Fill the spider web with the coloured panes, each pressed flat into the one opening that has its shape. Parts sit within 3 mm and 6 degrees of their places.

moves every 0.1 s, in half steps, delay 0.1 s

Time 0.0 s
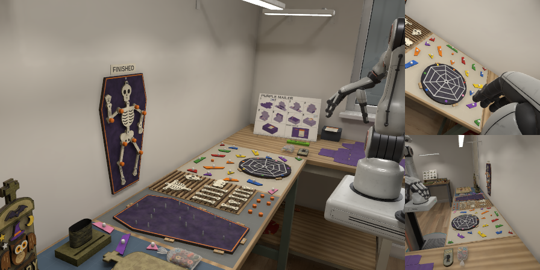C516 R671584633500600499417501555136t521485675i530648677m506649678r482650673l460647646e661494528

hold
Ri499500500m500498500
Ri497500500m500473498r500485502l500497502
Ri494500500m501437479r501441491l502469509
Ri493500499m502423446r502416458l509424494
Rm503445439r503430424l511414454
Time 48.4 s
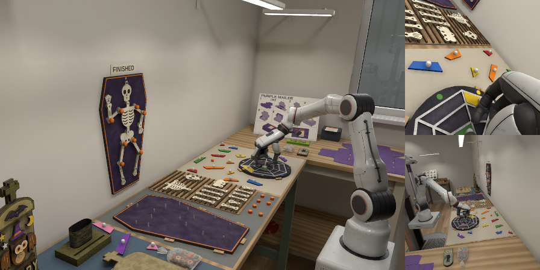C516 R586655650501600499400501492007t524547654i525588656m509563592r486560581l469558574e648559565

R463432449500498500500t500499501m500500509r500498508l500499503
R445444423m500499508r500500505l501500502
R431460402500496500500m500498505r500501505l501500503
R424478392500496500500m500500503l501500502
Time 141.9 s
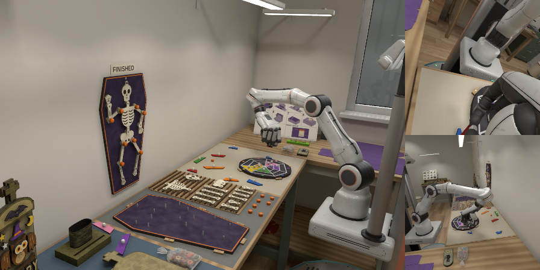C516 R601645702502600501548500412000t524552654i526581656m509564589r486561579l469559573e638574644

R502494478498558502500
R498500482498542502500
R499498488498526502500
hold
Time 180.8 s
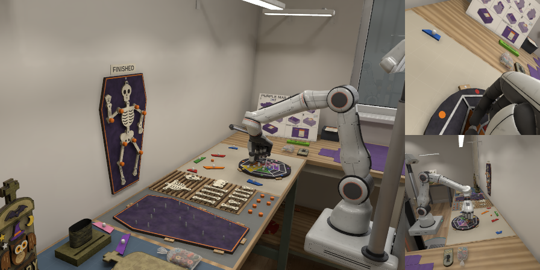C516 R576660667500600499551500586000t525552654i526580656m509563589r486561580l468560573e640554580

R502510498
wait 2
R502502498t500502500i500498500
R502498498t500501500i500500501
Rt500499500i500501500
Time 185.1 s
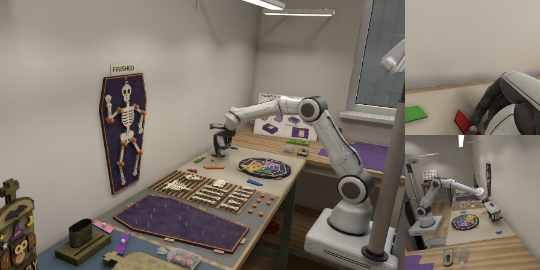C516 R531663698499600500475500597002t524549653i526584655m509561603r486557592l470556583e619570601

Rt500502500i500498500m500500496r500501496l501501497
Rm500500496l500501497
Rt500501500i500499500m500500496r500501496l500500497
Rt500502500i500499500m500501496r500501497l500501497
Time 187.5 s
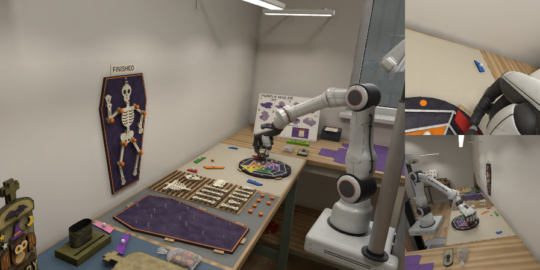C516 R586655683499600500460499592000t524552654i526581656m509563590r486561580l469560573e656551573

R500498500
R500502500500502500500
R500510500500506500500
R502516500
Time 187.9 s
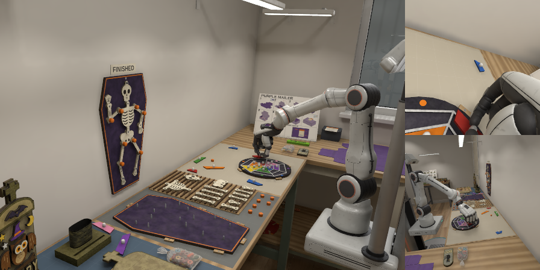C516 R586655683499600500460500592000t524552654i526581656m509563590r486561580l469560573e656551574

R502516500500502500500
R502514500
R500510500
R500510500
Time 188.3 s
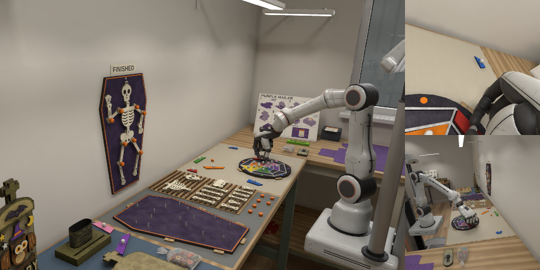C516 R586659683499600500463500593000t524552654i526581656m509563590r486561580l469560573e655551575

R500512498
R502512498
hold
hold
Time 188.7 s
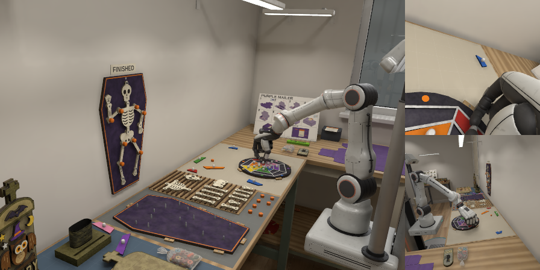C516 R586661683499600500462499593000t524552654i526580656m509563590r486561580l469560573e654551576

R502502500t501503499m500501499
R502498500t500501500i500499500m500500499
Rt500499500i500501500m500499500
Rt500499500m500499501
Rt500498500i500502500
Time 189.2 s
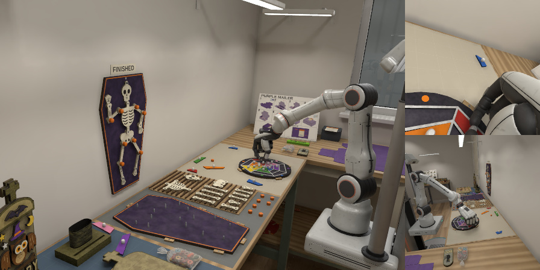C516 R586660683499600500463500593000t524551654i526581656m509563589r486561580l469560573e654551576

Rt500497500i500503500
Rt500495500i499505500
Rt500497500
Ri499503500
R500494498i500502500
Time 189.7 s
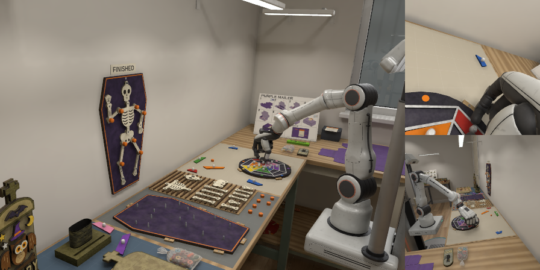C516 R586660683499600500463500593006t524547654i525586656m509563590r486561580l469560573e654551576

R500486498
R500472498m500499504r500499502l501498503
R498458498m500499508r500495505l500498504
R483450493500496500500t500499500i499500501m500500509r500497509l501497508
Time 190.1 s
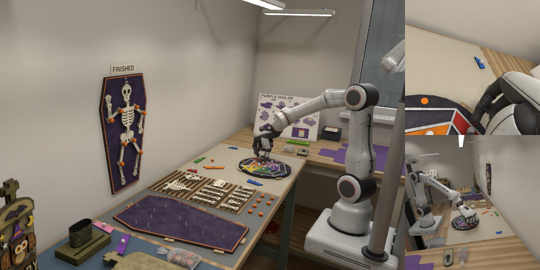C516 R586657683499600500463500593007t524547654i526588656m509562592r486560581l469558574e655551574

R458454482500490500500m500500509r500499505l500499505
R429466468500486500500m499500507r500500503l500500504
R404480456500480500500r500500503l501500502
R387492450500476500500m500500503r500499504l501500502
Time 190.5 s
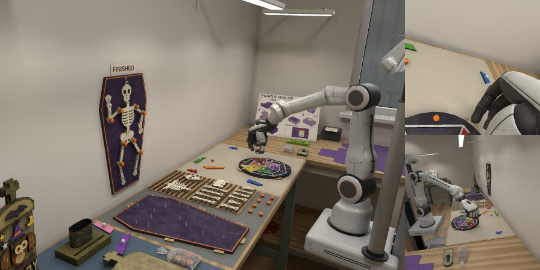C516 R575648678499600500455499589008t524546654i525588657m509562603r486557588l469557581e655551573

R381500448498476500500l501500502
R381500448498476500500r500500503l500500502
R381500446498476502500
R381500446498476502500l501499501
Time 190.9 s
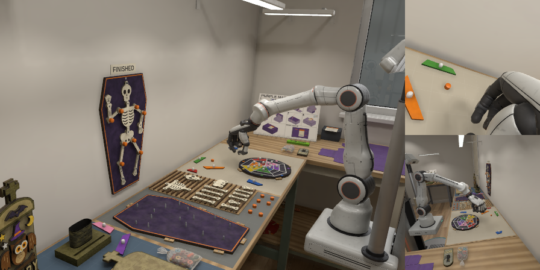C516 R549648666501600500440501580008t524546654i525588657m509561605r486557593l469556583e648552577

R381502448498474502500l501499501
R383504448500474502500
R381508448500476504500
R385516450498476504500
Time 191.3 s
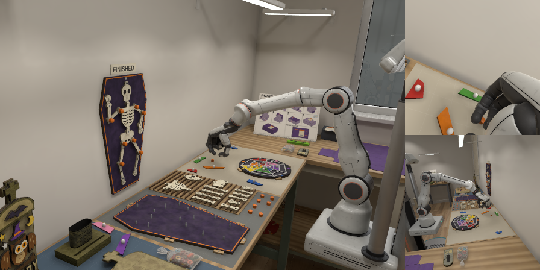C516 R523648654502600500426501567008t524546654i525588657m509561605r486557593l470556585e636555581

R391528451498478504500
R410530460498482504500
R439524473498486504500
R469512487500492504500
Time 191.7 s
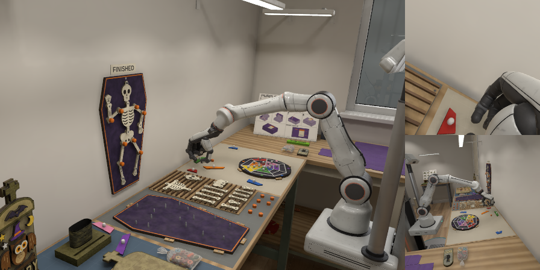C516 R502654644502600500417502555008t524546654i525588657m509561605r486557594l470556585e622562585

R490506495
hold
hold
R502498502
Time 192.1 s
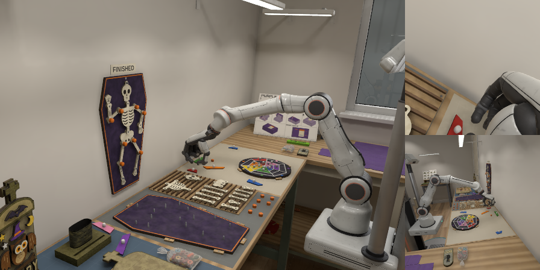C516 R499655643501600500415501553008t524546654i525588657m509561605r486557594l470556585e619563585

hold
hold
R502496502
hold
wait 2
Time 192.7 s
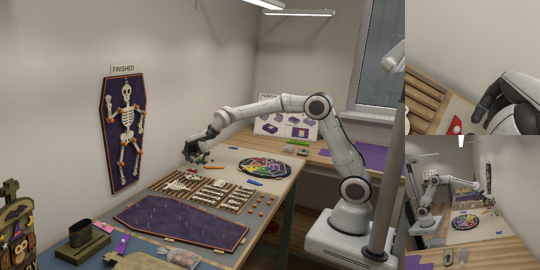C516 R499655643500600500416500554008t524546654i525588657m509561605r486557594l470556585e619563585

R499506494
R497514488
R492520483498498500500
R492520481t500502500i500497500
R495520486i500498499l500500499
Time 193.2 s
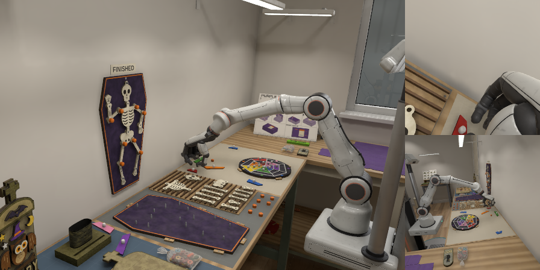C516 R498658641500600499415501553008t524546654i525588657m509561605r486557594l470556585e618564585

R499518494i500498499l500500501
R502512498i500498499l501500500
R502506500t501502499i501496499m500500497r500501498l500500498
R502502500t500499500i500500501m499500500r499500500l500500499
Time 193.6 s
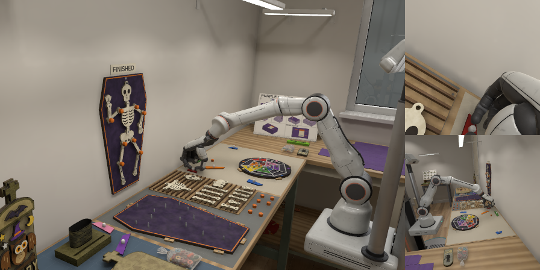C516 R497662639501600499415501553005t524547654i525586656m509561605r486557594l470556585e617565585

Rt500502500i500499500m500500499r500500499
Rt500504499i500497499m500500496r500500496l501501497
Rt500503499i500498499
Rt500503499i500497499m500500495r500500496l501501496
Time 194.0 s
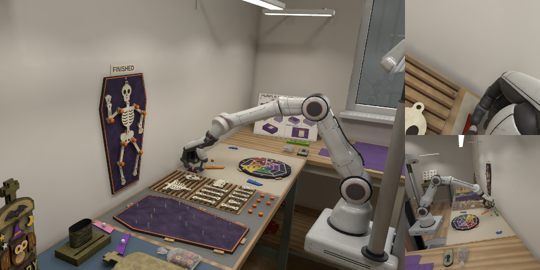C516 R497663639500600499415501553000t524550654i526583655m509561601r486557590l470556582e617565585

Rm500500496r500500496l501501497
Rt500502500i500498500m500500496r500501496l500501497
Rt500503500i500498500m500500496r500501496l500501497
Ri500497499m500500496r500501496l500501497
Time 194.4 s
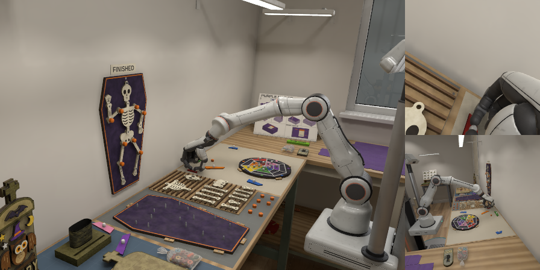C516 R497663639500600499415501553000t524551654i526582655m509562596r486558586l470558577e617565585

Rm500500496r499501496l500501497
R502496500t501503499m500501496l500501497
R502488500r499501497l500501497
R502478500i501497499m500502498r500502498
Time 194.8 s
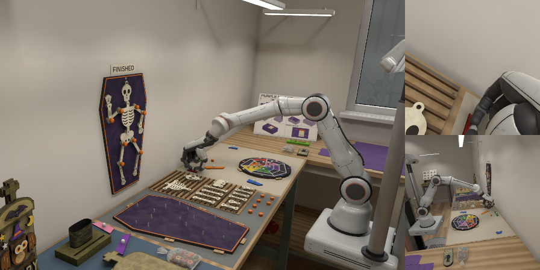C516 R497662639500600499415501553000t525552654i526581655m509562591r486559581l469559574e617565585

R502462502500502500500
R506452503500506500500r500502499
R523450508500518500500
R541456514500532500500
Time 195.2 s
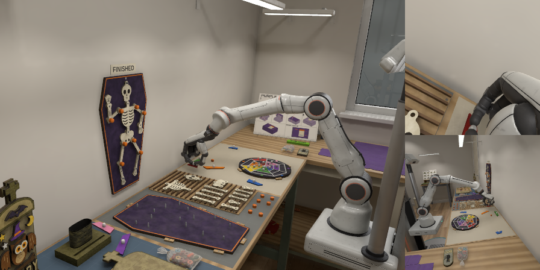C516 R498654640500600499417501556000t525552654i526581656m509564589r486561579l469559572e619563584

R560470523500548500500
R573486528500560498500
R583498531502568496500
R585498531502570496500
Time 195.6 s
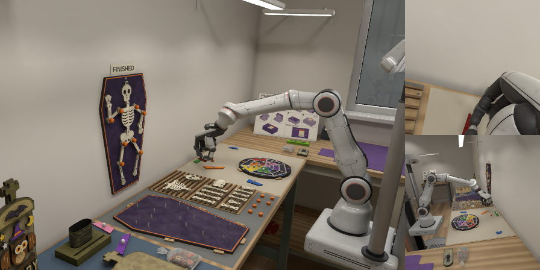C516 R511649645499600498444501583000t525552654i526581656m509564589r486561579l469559572e626559581

R587500532502572496500
R587500534502572496500
R589500534502572496500
R587500532502572496500
